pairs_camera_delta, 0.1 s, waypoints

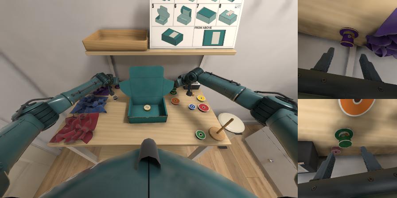R 197 -91 713, -22 16 96, -92 28 -26, 61. L -261 -130 760, -3 -11 99, -100 2 -2, 60. Base. Head 0 46. Camera 528, 0 -70 -72

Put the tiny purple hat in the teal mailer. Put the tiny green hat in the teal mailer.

R: position x=+0 y=+0 z=+0 rotation rx=+0.0 ry=+0.0 rz=+0.0 | L: position x=+0 y=+1 z=+0 | base forward=+0 left=+0 turn_left=+0.0
